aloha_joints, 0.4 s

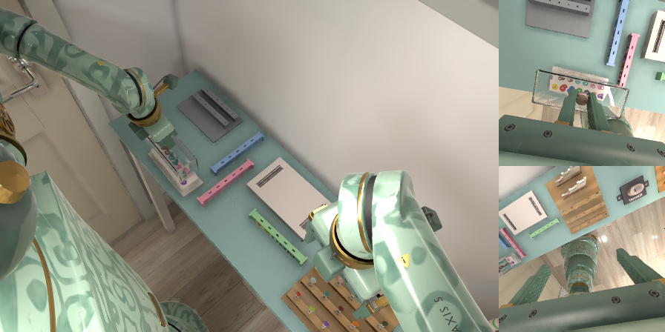R joints 113 31 -103 111 -104 98 -133, 397 -107 368, 0 0 -100, 0 -100 0, 110. L joints 5 81 -36 130 71 -78 85, 303 369 144, 20 3 -98, 19 -98 0, 19. Torso joints 439. Base. Camera 211 -181 932, 25 43 -87, 88 -48 1
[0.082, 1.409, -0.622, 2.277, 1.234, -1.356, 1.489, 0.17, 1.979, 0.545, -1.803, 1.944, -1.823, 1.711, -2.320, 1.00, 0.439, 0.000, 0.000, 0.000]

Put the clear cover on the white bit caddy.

[0.054, 1.360, -0.645, 2.226, 1.153, -1.320, 1.468, 0.12, 1.979, 0.545, -1.803, 1.944, -1.823, 1.711, -2.320, 1.00, 0.439, 0.000, 0.000, 0.000]
